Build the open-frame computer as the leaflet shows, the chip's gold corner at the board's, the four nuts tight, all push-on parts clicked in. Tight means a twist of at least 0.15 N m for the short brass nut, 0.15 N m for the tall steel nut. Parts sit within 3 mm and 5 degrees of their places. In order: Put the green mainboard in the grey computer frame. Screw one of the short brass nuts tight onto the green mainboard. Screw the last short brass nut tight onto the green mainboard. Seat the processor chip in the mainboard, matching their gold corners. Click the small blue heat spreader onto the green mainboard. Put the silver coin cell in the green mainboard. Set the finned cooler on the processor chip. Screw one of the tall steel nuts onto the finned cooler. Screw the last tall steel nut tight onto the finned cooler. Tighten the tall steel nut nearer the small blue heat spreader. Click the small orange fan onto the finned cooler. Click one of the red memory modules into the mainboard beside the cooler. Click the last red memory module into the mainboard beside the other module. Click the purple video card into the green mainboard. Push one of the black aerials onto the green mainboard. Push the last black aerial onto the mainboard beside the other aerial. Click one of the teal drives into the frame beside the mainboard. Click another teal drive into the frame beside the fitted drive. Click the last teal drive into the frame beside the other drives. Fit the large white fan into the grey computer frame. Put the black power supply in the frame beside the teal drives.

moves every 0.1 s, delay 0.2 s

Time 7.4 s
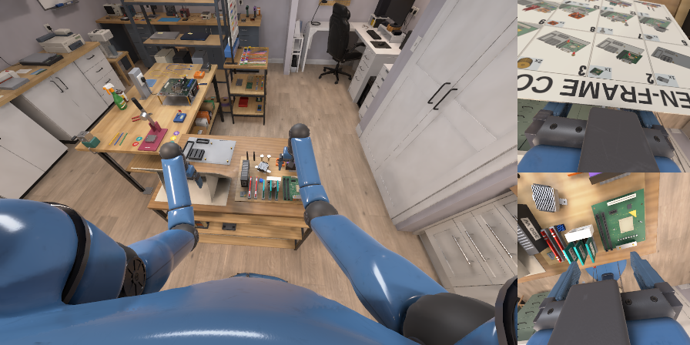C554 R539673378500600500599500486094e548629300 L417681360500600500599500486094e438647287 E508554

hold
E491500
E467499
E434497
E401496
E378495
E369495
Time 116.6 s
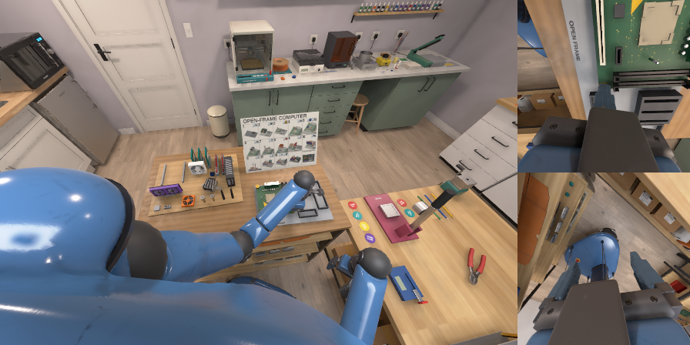C552 R580692273500600500582500442094e545654204 L541688339500600500495500600000e483647287 E520552

L500506500500544500500
L500506500500553500500
L500506500500555500500
L500506500500555500500
L500506500500555500500
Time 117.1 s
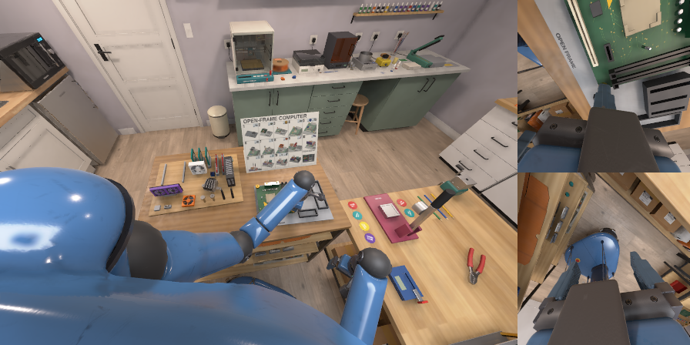C552 R580692274500600500582500442094e546654205 L541688340500600500555500583000e483647288 E520552

L500506500500555500500
L500506501500555501500
L500506501500555501500
L500506501500555500500
L501505501500555500500
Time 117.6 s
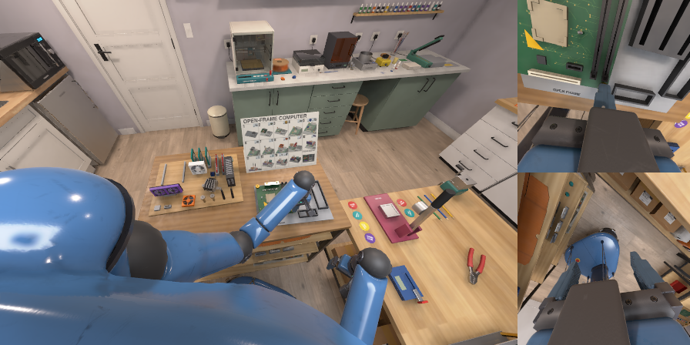C552 R580692274500600500582500442094e546654205 L541688340500600500600500495000e484647288 E520552

L501505501500555500500
L501505501500555500500
L501505501500556500500
L501505501500555500500
L501505501500555500500
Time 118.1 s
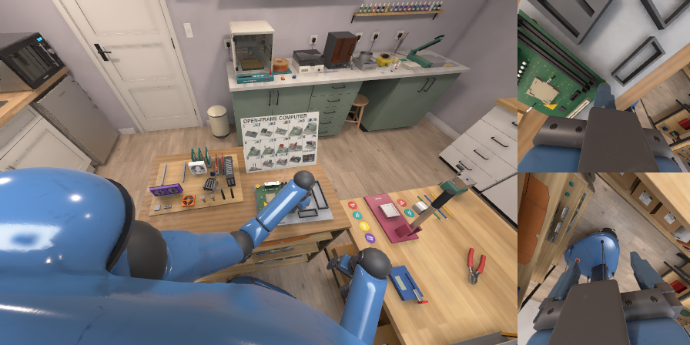C552 R580691274500600500582500442094e546654205 L541688340500600500536500407000e484647288 E520552

L501505501500555500500
L501505500500555500500
L502505500500555500500
L502505500500555500500
L502505500500555500500
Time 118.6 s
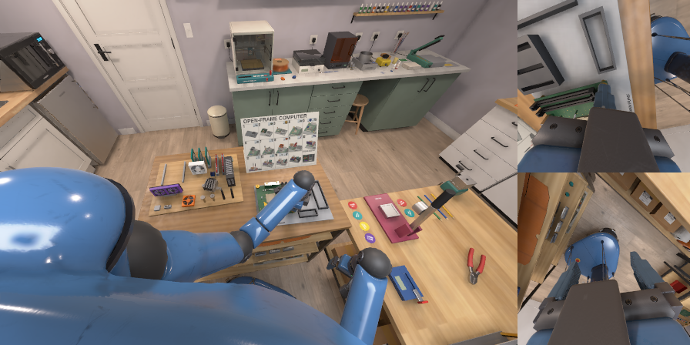C552 R580691274500600500582500442094e546654204 L541688340500600500438500421000e484647288 E520552

L502505500500555500500
L501505500500555500500
L501505499500555500500
L501505499499555500500
L501505499499552500500
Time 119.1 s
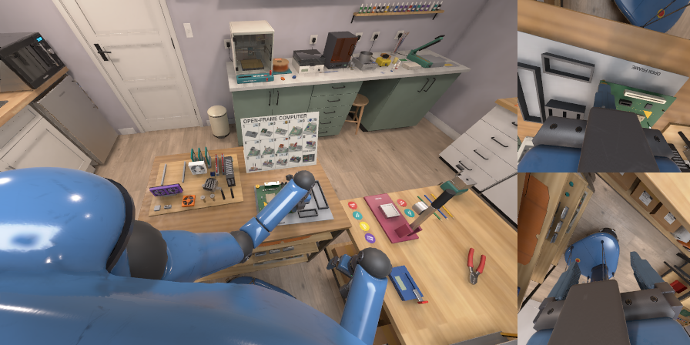C552 R580691273500600500582500442094e546654204 L541688340500600500400500503000e484647287 E520552

L501505499500533500500
hold
hold
hold
L501502499
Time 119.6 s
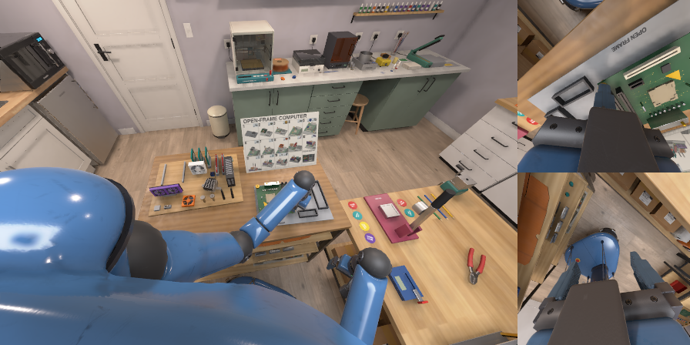C552 R580691273500600500582500442094e546654204 L541688340500600500419500558000e484647287 E520552

L501500499499497500500
L501499499500479500500
L500499500500460500500
L500499499500451499500
L500500500500449500500
L500500500500449500500
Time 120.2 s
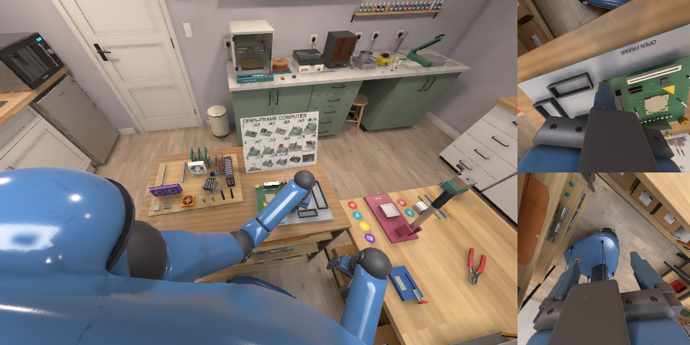C552 R580691273500600500582500442094e545654204 L541688339500600500400500510000e483647287 E520552

L500500500500449500500
L500500500500449500500
L500500500500449500500
L500500500500449500500
L499500500500449500500
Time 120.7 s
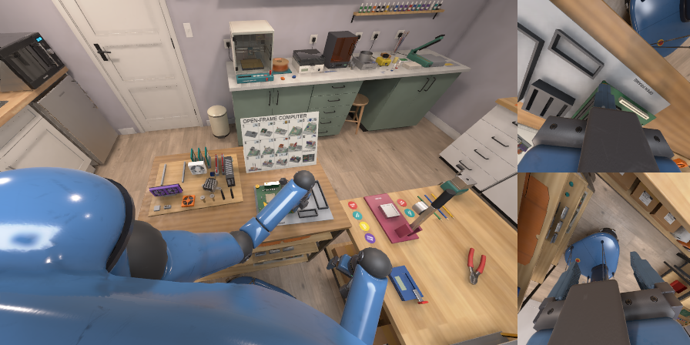C552 R580692273500600500582500442094e545654204 L541688339500600500430500429000e483647287 E520552

L499500500500450500500
L500500500500450500500
L500499500500449500500
L500499499500449500500
L500500499500449500500
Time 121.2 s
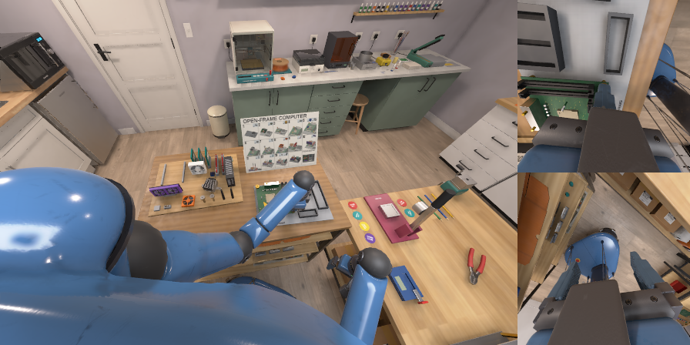C552 R580692273500600500582500442094e545654204 L541688339500600500530500405000e483647287 E520552

L500500500500449500500
L500500500500449500500
L500500500500449500500
L500500500500449500500
L500500500500450500500
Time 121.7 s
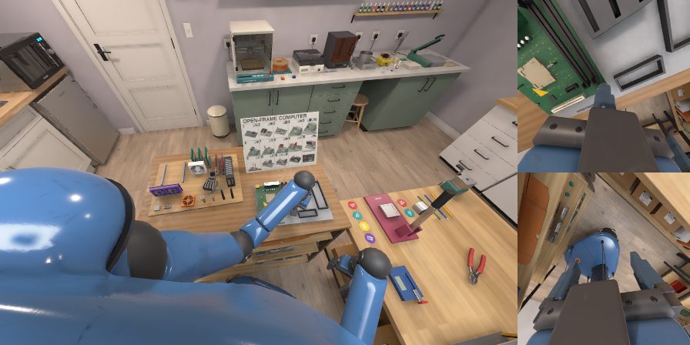C552 R580692273500600500582500442094e545654204 L541688339500600500593500463000e483647287 E520552

L500500500500450499500
L500500500500449499500
L500500500500449500500
L500499500500449500500
L500499500500449500500
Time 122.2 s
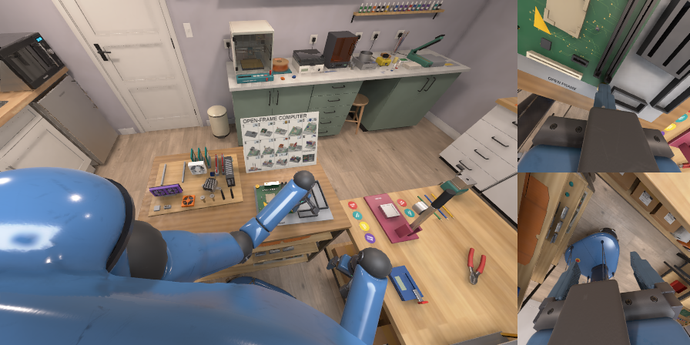C552 R580692273500600500582500442094e545654204 L541688339500600500582500557000e483647287 E520552

L500500500500449500500
L500500500500449500500
L500500500500453500500
L500503500500471500500
L500506500500494500500
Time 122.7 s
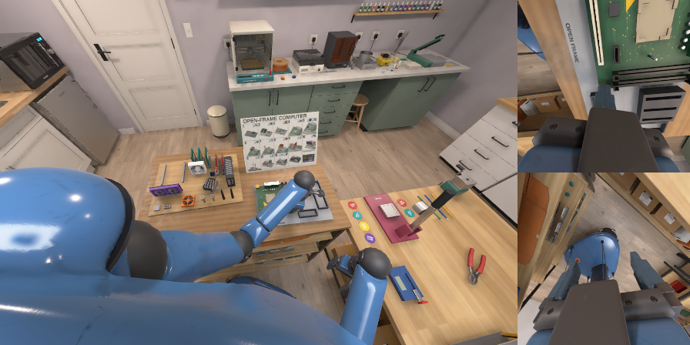C552 R580692273500600500582500442094e545654204 L541688339500600500499500600000e483647287 E520552

L500505499500521500500
L499505499500542500500
L499505500500551500500
L499505500500553500500
L499505500500553500500
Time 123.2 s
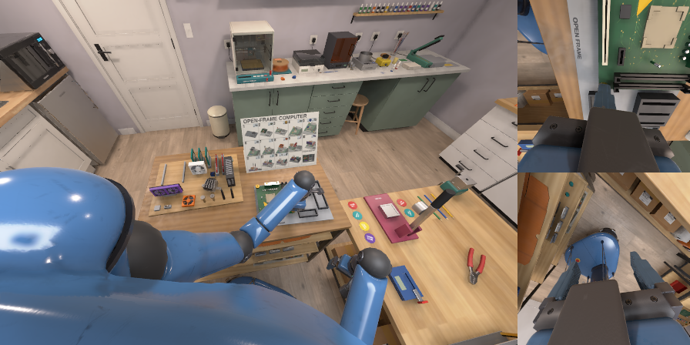C552 R580692274500600500582500442094e546654204 L541688340500600500524500597000e483647287 E520552

L499505500500553501500
L500505501500553501500
L500505501499553500500
L500505501500552500500
L500505501500553500500
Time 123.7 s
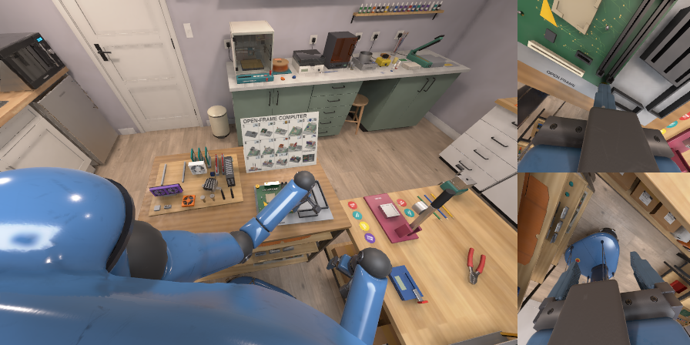C552 R580692274500600500582500442094e546654205 L541688340500600500597500523000e484647288 E520552

L500505501500553500500
L501505501500553500500
L501505501500553500500
L501505501500553500500
L501505501500553500500
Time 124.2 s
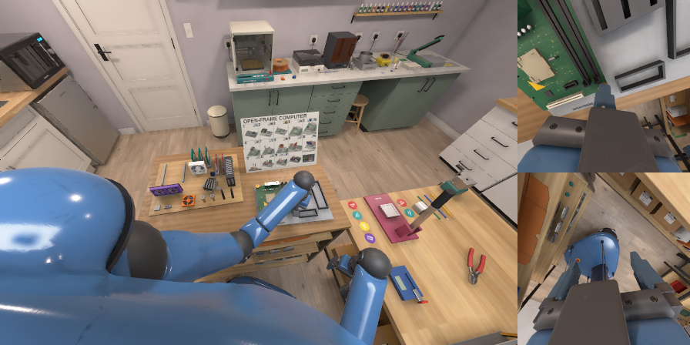C552 R580691274500600500582500442094e546654205 L541688340500600500572500431000e484647288 E520552

L501505501500553500500
L501505500500553500500
L500505500500553500500
L500505500500553500500
L500505500500549500500
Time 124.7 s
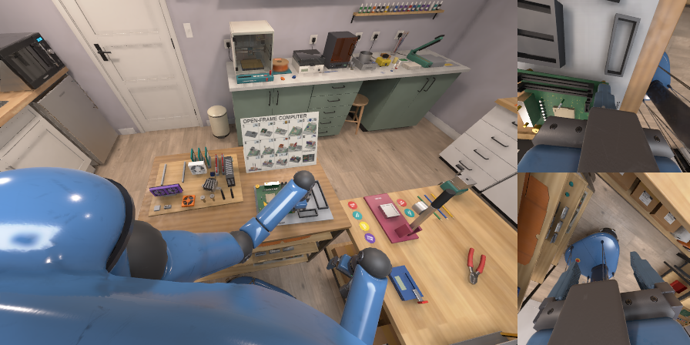C552 R580692273500600500582500442094e546654204 L541688339500600500480500402000e483647287 E520552

L500505500500530500500
L499505501500511500500
hold
hold
L499502501
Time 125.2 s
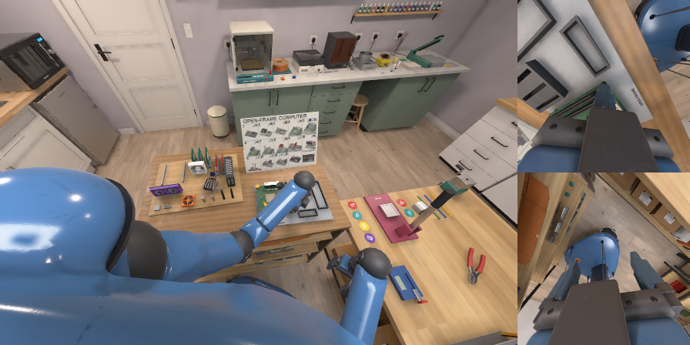C552 R580692274500600500582500442094e545654205 L541688340500600500438500422000e483647288 E520552

L499500501500500500528
L499499501
hold
hold
hold
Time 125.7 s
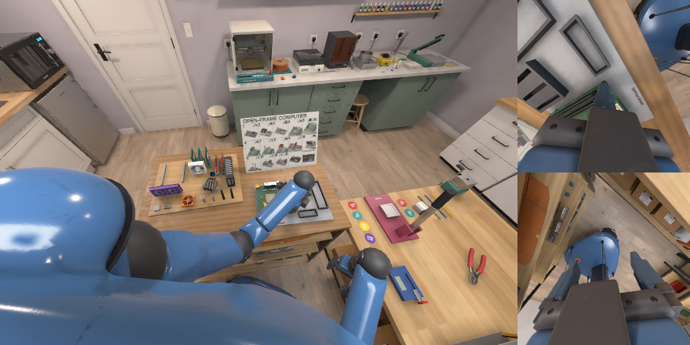C552 R580691273500600500582500442094e545654204 L541688339500600500438500422000e483647287 E520552

hold
hold
hold
hold
L507500504
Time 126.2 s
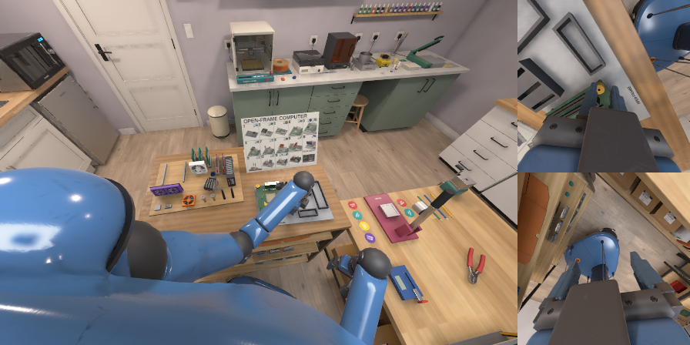C552 R580691274500600500582500442094e546654205 L540688338499600498438498421025e483647287 E520552

L510502503
L509507503
L503512501
L500507500
hold
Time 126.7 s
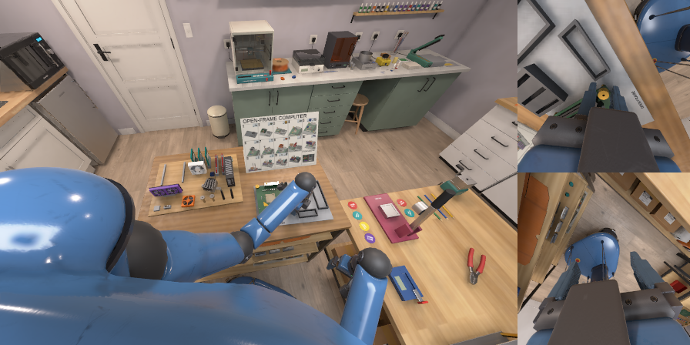C552 R579692273500600500582500442094e545654204 L542691338500600500438500422028e483647286 E520552

hold
L500500499500500500472
hold
hold
hold
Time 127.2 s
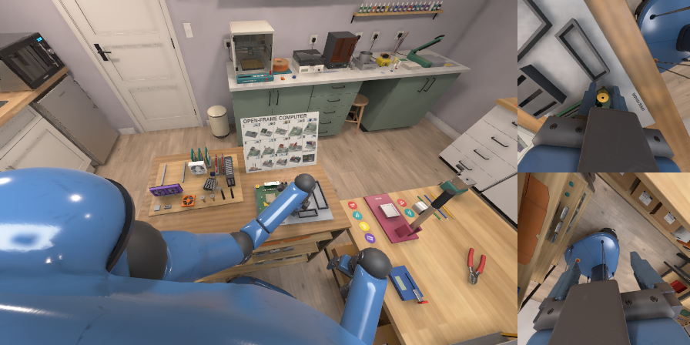C552 R580692273500600500582500442094e545654204 L542691338500600500438500422028e483647287 E520552

hold
hold
hold
hold
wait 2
L500499501500508500500
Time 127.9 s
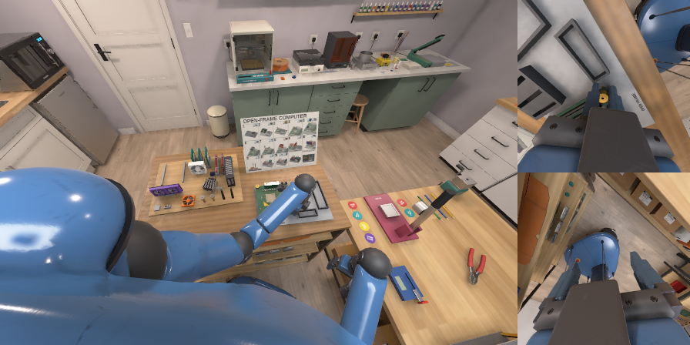C552 R580692273500600500582500442094e545654204 L542691338500600500438500422019e483647287 E520552

L500499500500516500500
L500499500501519500500
L499499500501519500500
L499499501500519500500
L499499501500519500500
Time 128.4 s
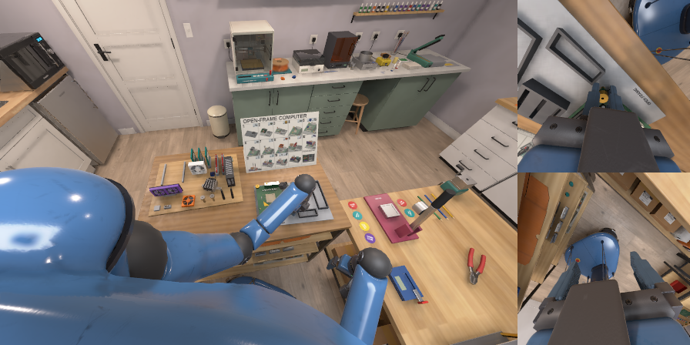C552 R580692273500600500582500442094e545654204 L542691338500600500418500443018e483647286 E520552

L499499501500520499500
L499499501500520499500
L499499501501519500500
L499499501501519500500
L499499501500520500500
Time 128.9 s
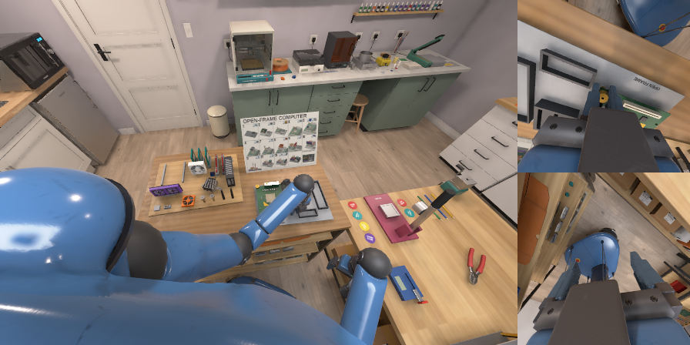C552 R580692273500600500582500442094e545654204 L541691338500600500403500476018e482648286 E520552

L500499501500519500500
L500499501500512500500
hold
hold
L501499501501501500510
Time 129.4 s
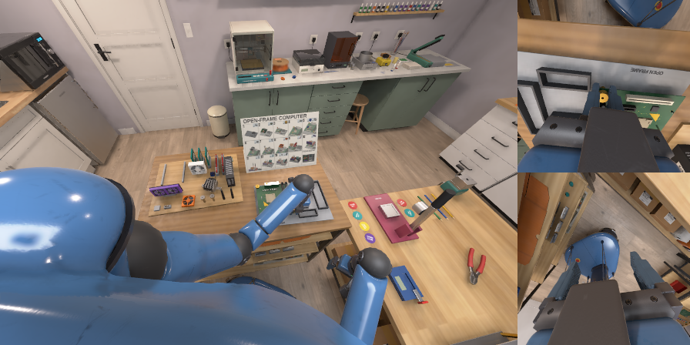C552 R580692273500600500582500442094e546654204 L541691338500600499400500496018e482648286 E520552

L501499501501501500505
hold
L500500501500501500500
L500500500
hold
hold
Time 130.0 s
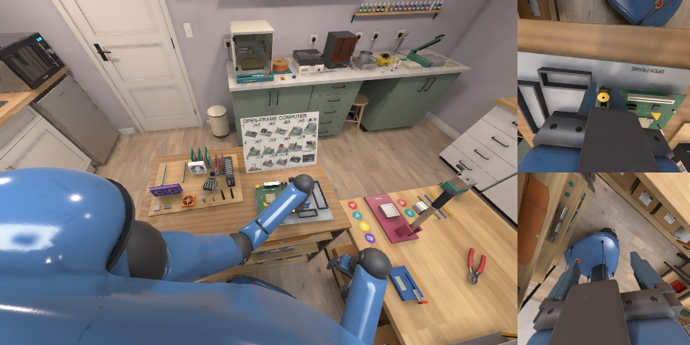C552 R580692273500600500582500442094e545654204 L541691338500600500400500497023e482648286 E520552

hold
hold
L500493500
L499485501500500499524
L495477505502497498500
L489472512503493497500
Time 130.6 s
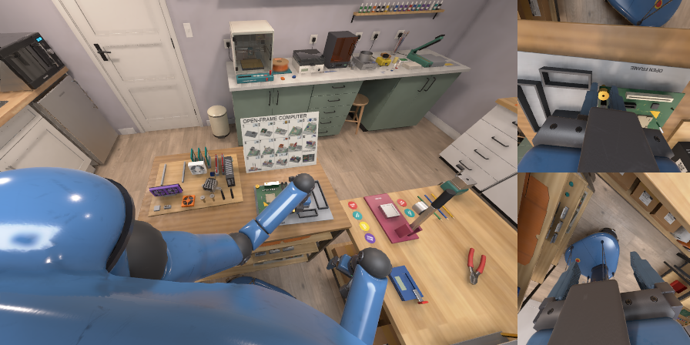C552 R580692273500600500582500442094e545654204 L541687338501600500400501496023e483648286 E520552

L479476523503487496500
L470482533503481496500
L465486537503478497500
L463486538503478497500
L463486539503478497500
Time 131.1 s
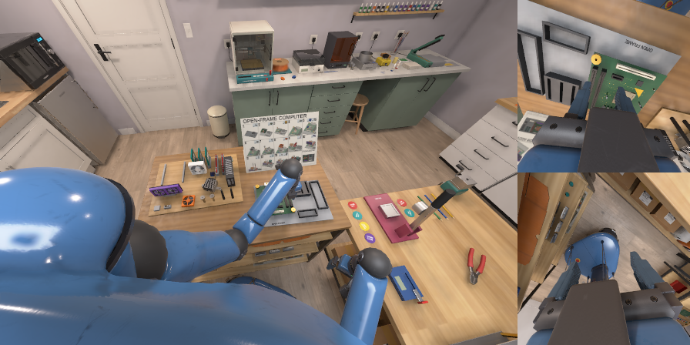C552 R580692273500600500582500442094e545654204 L528676352506600507405508469047e478648290 E520552

L463486538502478498500
L463485538501477498500
L463485538501477498500
L463486537501478499500
L463486538500478499500
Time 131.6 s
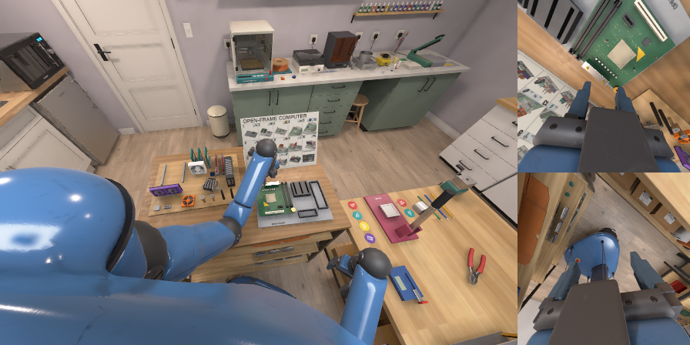C552 R580692273500600500582500442094e545654204 L507668374507599513428514432047e473645301 E520552

L463486538499478499500
L463485537499478499500
L462485536499478499500
L462486536498478499500
L463486536496477500500
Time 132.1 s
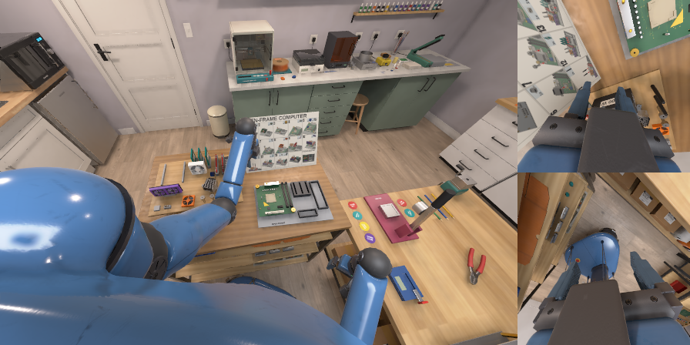C552 R580692273500600500582500442094e545654204 L484659397503599513467513406047e467636316 E520552

L463485536494477500500
L463485536492478500500
L463486535492478500500
L466486533495479500500
L470487529499482500500
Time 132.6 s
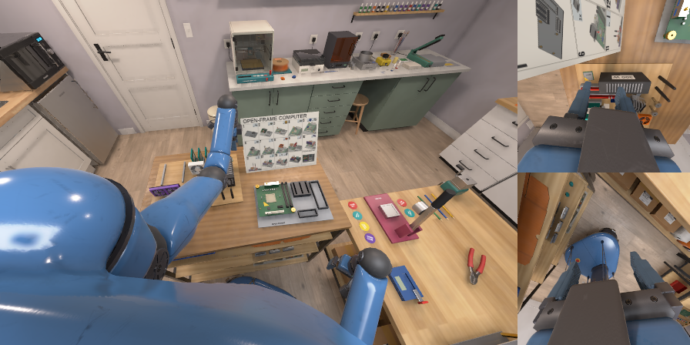C552 R580692273500600500582500442094e545654204 L465653415501600501506501400047e459614337 E520552

L478490521501487501500
L487494513501492501500
L495497506
L499499502
hold
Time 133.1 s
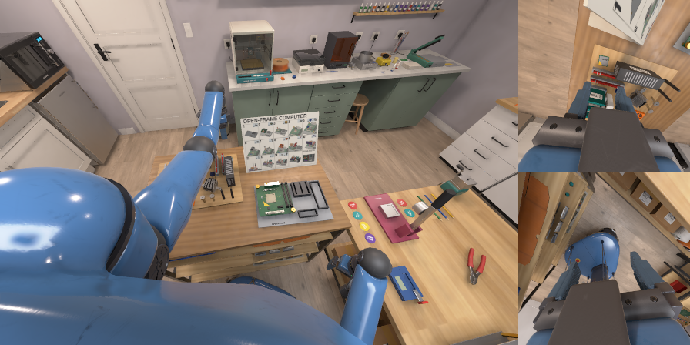C552 R580692273500600500582500442094e546654204 L455648425500600500528500404047e454597346 E520552

L501500500500500500500
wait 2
L500500500
R500503500e500504500 L500503500e500505500
R500510500e500511500 L500509500e500511500
R500517500e500517500 L500517500e500518500
